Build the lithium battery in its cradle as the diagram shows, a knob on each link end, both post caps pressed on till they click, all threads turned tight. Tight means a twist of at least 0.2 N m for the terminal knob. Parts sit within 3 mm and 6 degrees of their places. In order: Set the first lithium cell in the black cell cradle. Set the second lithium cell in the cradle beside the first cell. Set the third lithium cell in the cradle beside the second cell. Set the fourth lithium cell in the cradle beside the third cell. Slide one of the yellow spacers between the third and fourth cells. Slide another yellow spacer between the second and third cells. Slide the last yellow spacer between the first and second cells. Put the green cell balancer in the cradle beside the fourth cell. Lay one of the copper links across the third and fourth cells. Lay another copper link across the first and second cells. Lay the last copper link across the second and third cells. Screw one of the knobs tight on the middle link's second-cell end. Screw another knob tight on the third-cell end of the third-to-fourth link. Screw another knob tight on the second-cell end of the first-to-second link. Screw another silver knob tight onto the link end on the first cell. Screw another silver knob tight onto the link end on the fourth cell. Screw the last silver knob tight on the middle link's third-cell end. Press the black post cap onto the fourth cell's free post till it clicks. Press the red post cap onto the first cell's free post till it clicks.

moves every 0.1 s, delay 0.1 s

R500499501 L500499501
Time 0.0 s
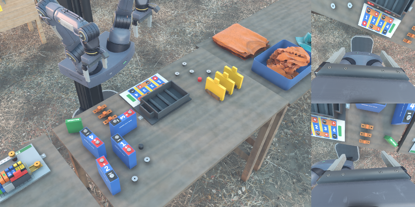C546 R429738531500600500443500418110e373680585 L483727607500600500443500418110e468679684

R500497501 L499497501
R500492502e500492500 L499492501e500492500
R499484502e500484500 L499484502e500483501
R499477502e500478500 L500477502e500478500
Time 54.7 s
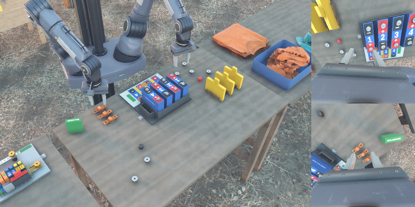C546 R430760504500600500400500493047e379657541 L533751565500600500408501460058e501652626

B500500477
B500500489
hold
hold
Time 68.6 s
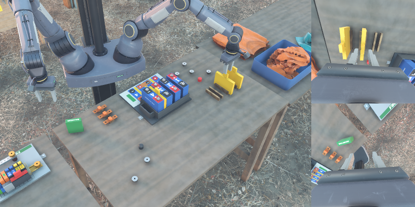C546 R375751501500600500400500499057e353653565 L598769573500600500424500435030e532676598

L497516504500500499500
L497521503
L498518501
L499511501
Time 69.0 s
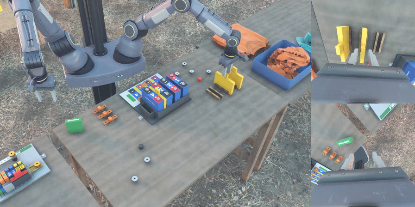C546 R375751501500600500400500499057e353653565 L597775574500600500424500435030e533677598

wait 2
L499498501500500500470
hold
L499499500
hold
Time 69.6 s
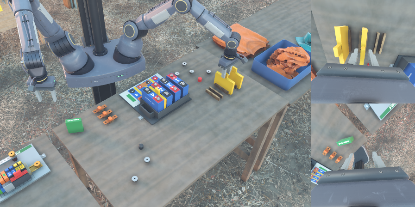C546 R375751501500600500400500499057e353653565 L597777574500600500424500435030e534678597

hold
hold
hold
hold
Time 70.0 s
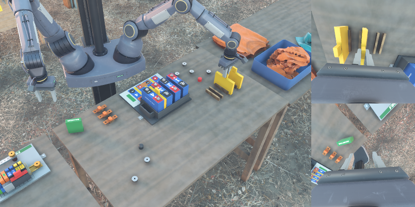C546 R375751501500600500400500499057e353653565 L597777574500600500424500435011e534678597

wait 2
L499488501
L499474501
L496459500
L490451498
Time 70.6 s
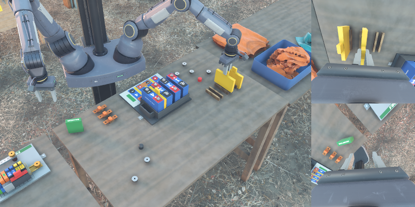C546 R375751501500600500400500499057e353653565 L597771574500600500424500435011e532676598

L478453494
L466460489
L456471486
L450479484
